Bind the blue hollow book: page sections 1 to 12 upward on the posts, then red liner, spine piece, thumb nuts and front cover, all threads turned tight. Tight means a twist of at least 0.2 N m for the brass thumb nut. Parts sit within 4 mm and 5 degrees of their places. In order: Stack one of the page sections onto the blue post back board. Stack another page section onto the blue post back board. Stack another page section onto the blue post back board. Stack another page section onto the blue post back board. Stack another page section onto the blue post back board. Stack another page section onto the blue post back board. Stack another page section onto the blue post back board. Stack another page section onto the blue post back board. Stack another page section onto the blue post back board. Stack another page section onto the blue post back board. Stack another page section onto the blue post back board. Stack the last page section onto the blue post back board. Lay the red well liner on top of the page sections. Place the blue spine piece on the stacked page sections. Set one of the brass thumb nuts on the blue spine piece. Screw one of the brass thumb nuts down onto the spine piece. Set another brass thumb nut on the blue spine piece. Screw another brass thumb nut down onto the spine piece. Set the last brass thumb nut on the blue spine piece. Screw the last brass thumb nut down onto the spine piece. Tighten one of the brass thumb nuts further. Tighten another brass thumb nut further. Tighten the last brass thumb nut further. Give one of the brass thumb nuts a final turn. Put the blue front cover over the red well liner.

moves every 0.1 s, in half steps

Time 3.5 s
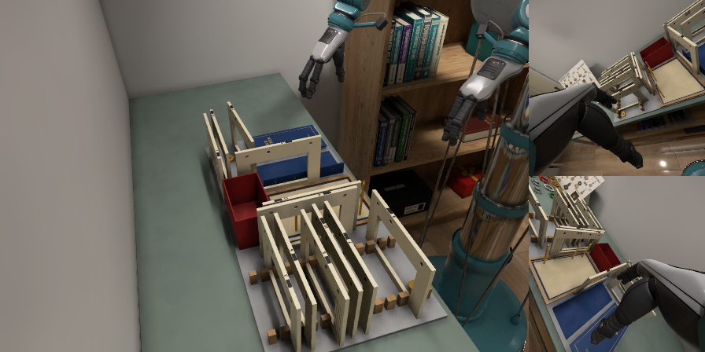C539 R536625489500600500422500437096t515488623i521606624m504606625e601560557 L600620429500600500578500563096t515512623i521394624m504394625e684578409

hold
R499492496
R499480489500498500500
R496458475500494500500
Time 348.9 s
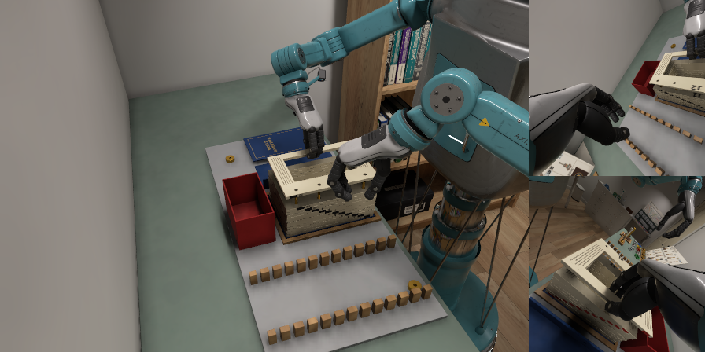C539 R526654459501600492528492404013t515532624i524561625m506561625e547625546 L539621384500600500599500485020t515471624i524436626m507436625e620595340

R500504500
R501504498
R501504498
R501506498
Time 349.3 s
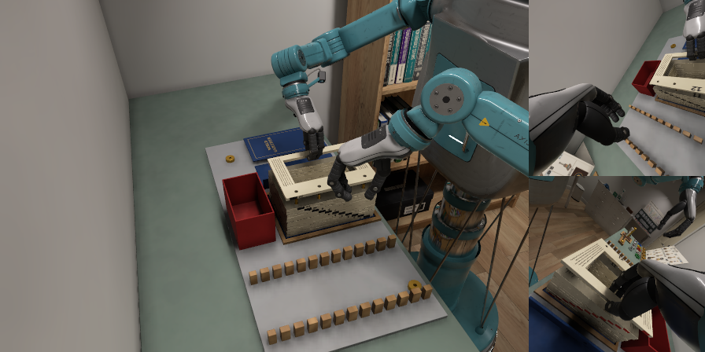C539 R526654458501600492528492404013t515532624i524561625m506561625e547625546 L539621384500600500599500485020t515471624i524436626m507436625e620595340

R500510500
R500514500
R500516500
R500514500
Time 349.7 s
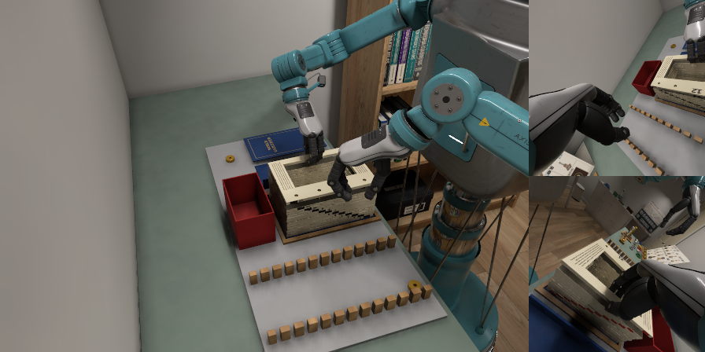C539 R526658458502600492528492404013t515532624i524561625m506561625e548627546 L539621384500600500599500485020t515471624i524436626m507436625e620595340

R500510500
hold
hold
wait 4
R500504500t501519493 L491504508500498500500t500505500i500495500m500494500
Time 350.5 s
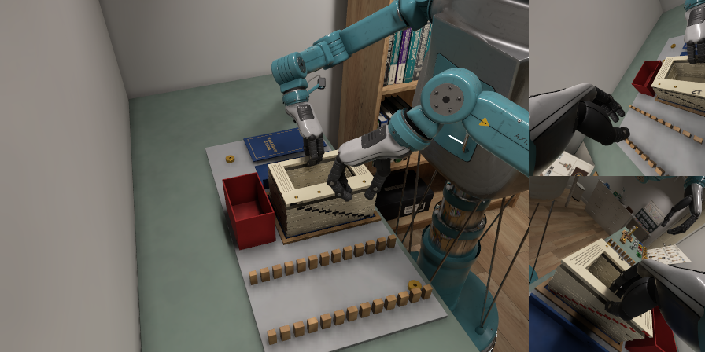C539 R526659458501600492528492404013t515532624i524561625m506561625e548627546 L539621384500600500599500485020t515471624i524436626m507436625e620595340

R500510500501500498500t501514495i499492497m500491496 L477510520500494500500t500511500i500489500m500489500
R500512500t500505499i500497499m500497499 L457520537500490500500t500515500i500484500m500484500
R500508500t500499500i500501500m500501500 L441528551500486500500t500517500i500483500m500483500
Rt500499500i500501500m500501500 L431532561500484500500t500518500i500482500m500482500
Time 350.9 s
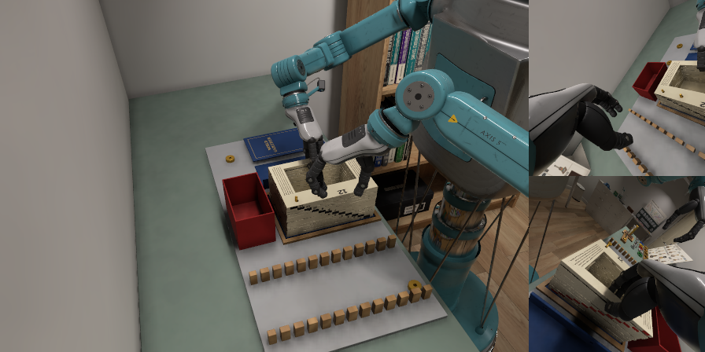C539 R526661458502600492528492404016t515531624i525561625m506561626e548628546 L531625391501600501600499492051t515485625i524420626m507420625e610598345

Rt500499500i500502500m500502500 L428532564499484502500t500519500i500482500m499482500
Rt500498500i500502500m500502500 L426532563499482502500t500518499i500486500m499482500
Rt500495500i499506500m500506500 L426534563499482502500t500515498i500487498m500485500
Rt501489500i499511500m500511500 L426534565499482502500i500491499
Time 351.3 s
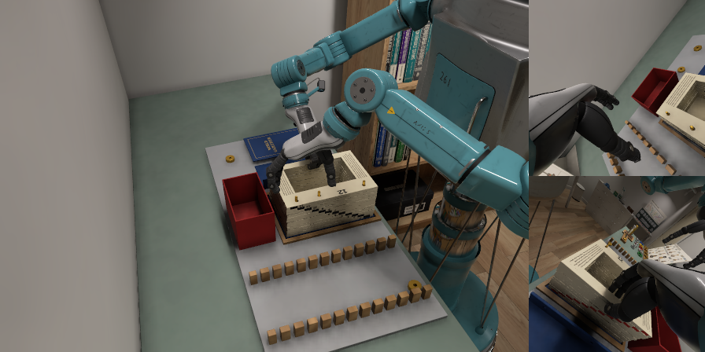C539 R526661458502600492528492404022t515528624i524565625m506565626e548628546 L516631404500600501600500504094t515508624i524400626m506398626e593602357

R500498500t501489500i500512500m500512500 L426534565499482502500e433504576
R499486502i500509500 L426534563499482502500
R499470502t500496500 L426534563499484502500
R500446500 L426534563499484502500
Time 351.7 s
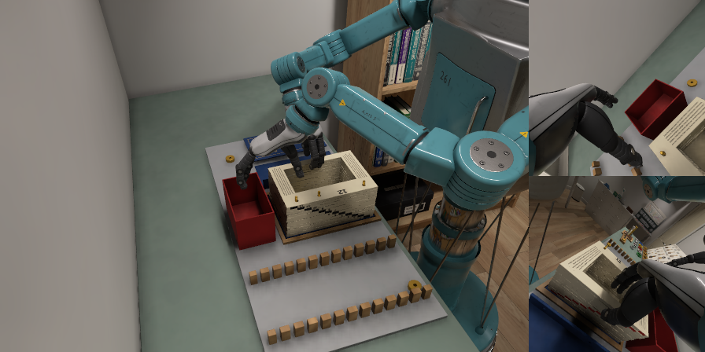C539 R526658459502600492528492404044t515518624i524577626m506576626e548626546 L500639418501600500599499517096t515512623i524395625m507394625e579603375

R500426500 L429534562499484502500
R500410500e475458499 L442536551499486502500
R499406502500502500500 L458538535499490502500
R498422508500508500500 L476540518499494502500
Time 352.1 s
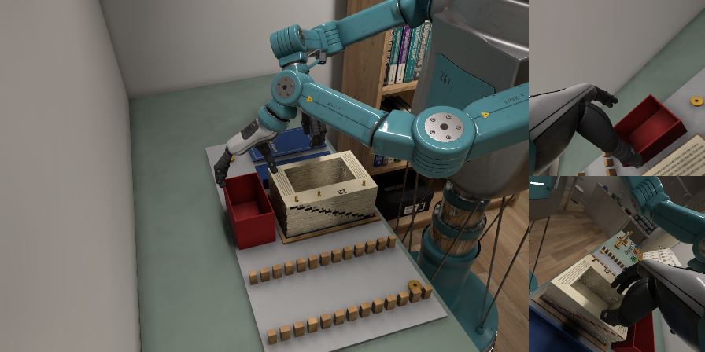C539 R526642459502600492528492404045t515517624i524577626m506577626e543619545 L489645428501600500597499526096t515512623i524395625m507394625e572603394

R493444517500516500500 L490540505
R485462529502524501500 L498532501
R480472538502532501500 L500522500
R479476542502536499500 L500510500
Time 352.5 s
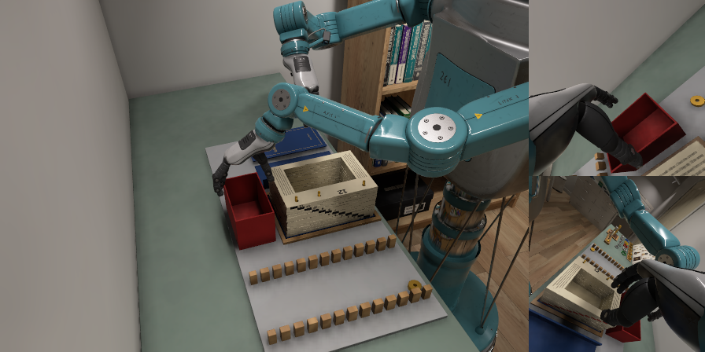C539 R523630464500600493511493401045t515517624i524577626m506577626e543614551 L487653430500600500596500528096t515512623i524395625m507394625e572606396

R479476542502536499500
R479472542502536499500
R478474544502538501500
R478474544504538501500
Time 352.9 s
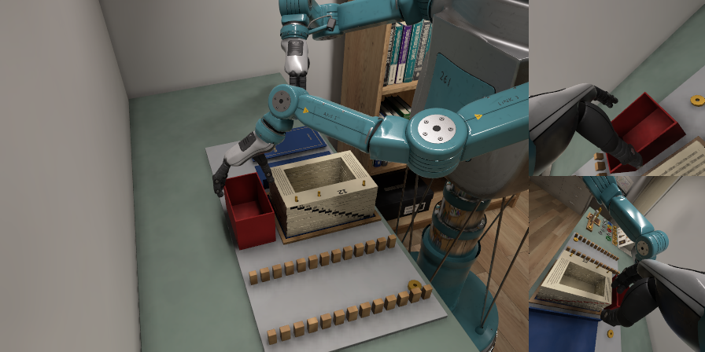C539 R519625474499600495483494402045t515517624i524577626m506577626e545611559 L487654430500600500596500528096t515512623i524395625m507394625e572607396

R476474543504536499500
R477474541502536499500
R479474542502536499500
R478472544502536499500
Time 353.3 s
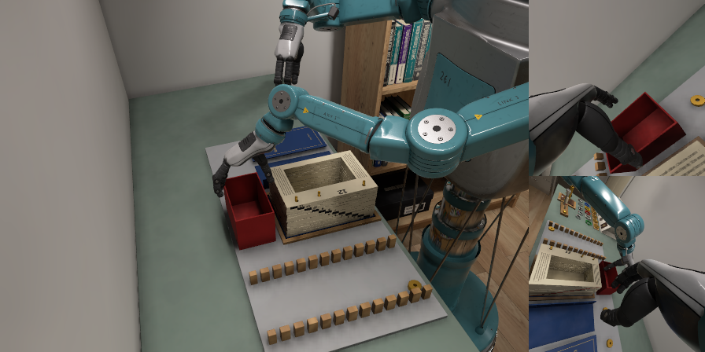C539 R514619483499600497457497410045t515517624i524577626m506577626e547606565 L487654430500600500596500528096t515512623i524395625m507394625e572607396

R478474544502536499500
R477474541502538499500
R477474541502536499500
R480476538502532499500
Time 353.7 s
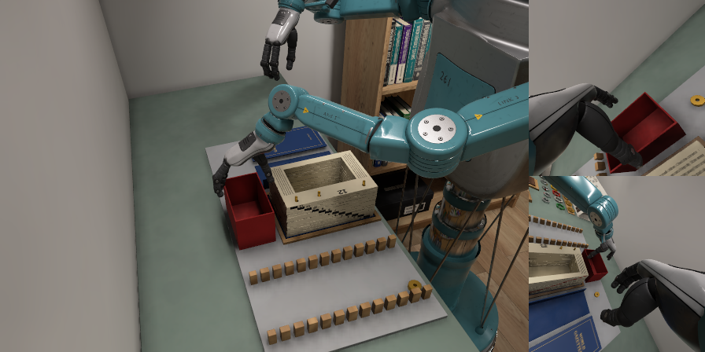C539 R509614492499600499435499424045t515517624i524577626m506577626e548602569 L487654430500600500596500528096t515512623i524395625m507394625e572607396

R484482533502526499500
R490488520502516499500
R495494509500508500500
R499498502500504500500
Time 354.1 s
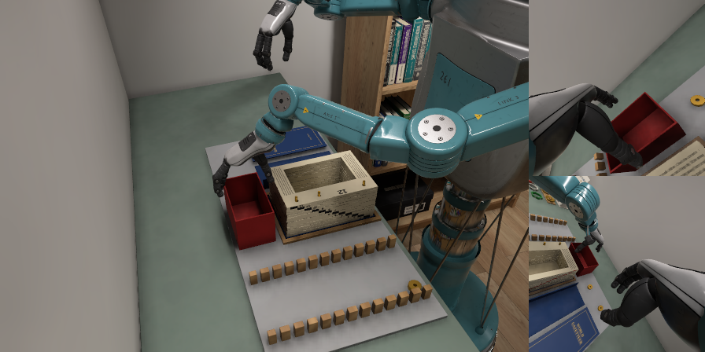C539 R507611497500600500425500434045t515517624i524577626m506577626e549600570 L487654430500600500596500528096t515512623i524395625m507394625e572607396

R500500500
hold
hold
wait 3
L500510500
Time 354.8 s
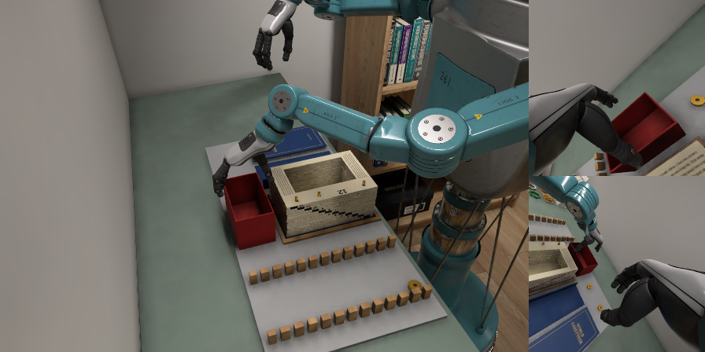C539 R507611497500600500424500435045t515517624i524577626m506577626e548600570 L487654430500600500596500528096t515512623i524395625m507394625e572607396

L500522500
L502532501
L502534501499500502500
L500528500
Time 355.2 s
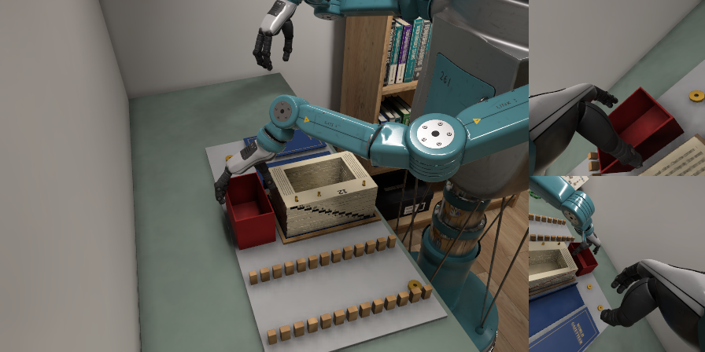C539 R507611497500600500424500435045t515517624i524577626m506577626e548600570 L487660430499600500596501527096t515512623i524395625m507394625e573610397

L500520500t500492502i500503501m500503500
L500512500t500490502i500506501m500505500
L500506500i500505500
Lt500495500i500502500m500505500
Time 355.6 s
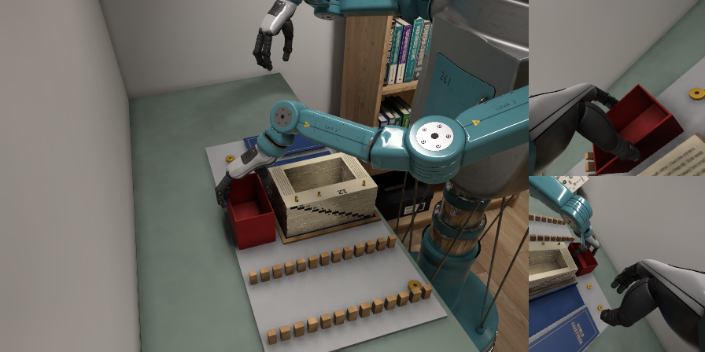C539 R507611497500600500424500435045t515517624i524577626m506577626e548600570 L487662430499600500596501528090t515504624i524402627m507398625e573611397

Lt500501500i500495499m500505500
Lm500505500
Lm500505500
Lm500505500
Lt500498500m500501500
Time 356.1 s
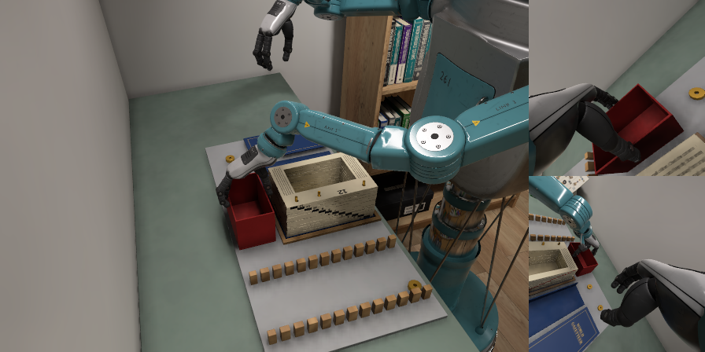C539 R507611497500600500424500435045t515517624i524577626m506577626e548600570 L487662430499600500596501528090t515506624i524399626m507404625e573611397

Lt500493501i500501500m500502500
Lt500488502i500503501m500504500
Lt500488502i500503501m500506500
Lm500507500
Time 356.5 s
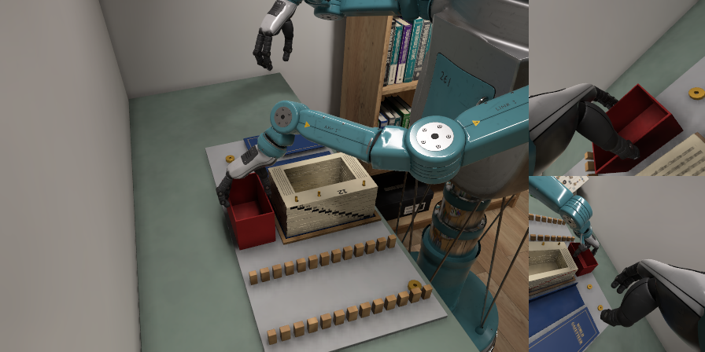C539 R507611497500600500424500435045t515517624i524577626m506577626e548600570 L487662430499600500596501528085t515502625i524401626m507404625e573611397

L500496500i500502501
L500490500e497488497
L500474500
L500454500
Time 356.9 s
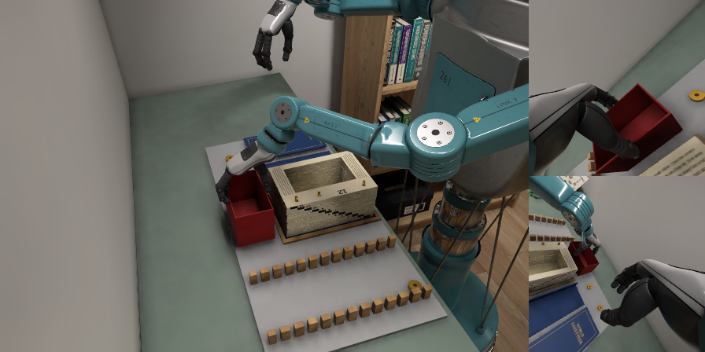C539 R507611497500600500424500435045t515517624i524577626m506577626e549600570 L487659430499600500596501527084t515502625i524401626m507404625e573609397

L500430500
L498412499
L500404500
L501404502501502498500
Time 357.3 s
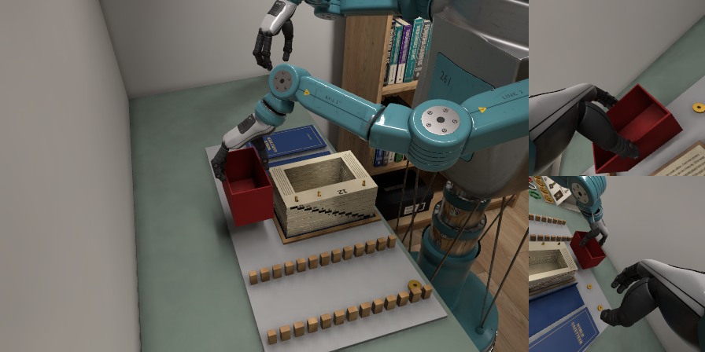C539 R507611497500600500424500435045t515517624i524577626m506577626e549600570 L487640430499600500596501527084t515502625i524401626m507404625e571602395

L507418504500508500500
L515438507500514500500e500468479
L523466507500524500500
L531488509501532498500
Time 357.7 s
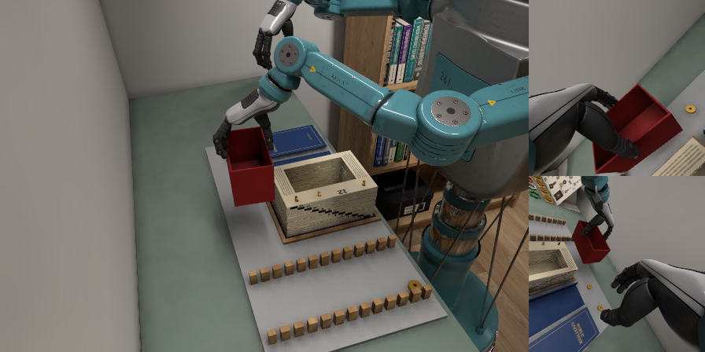C539 R507611497500600500424500435045t515517624i524577626m506577626e548600570 L490629431499600500599501514084t515502625i524401626m507404625e571595391

L536498513501536498500
L536498513500538500500
L536500513500538500500
L536500513501538498500
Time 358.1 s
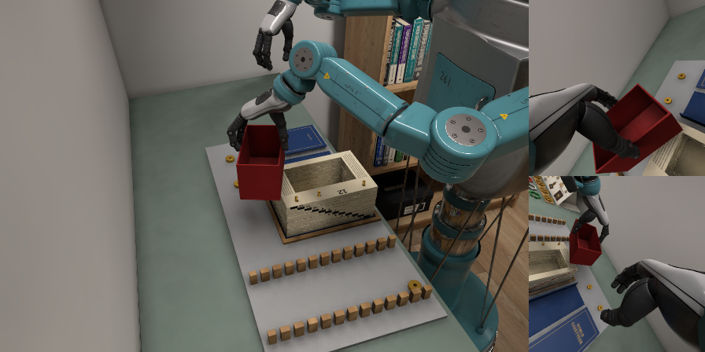C539 R507611497500600500424500435045t515517624i524577626m506577626e548600570 L498629434499600500599501486084t515502625i524401626m507404625e574598383

L536498513501538498500
L536498513500538500500
L538500514500538500500
L538498514501538498500
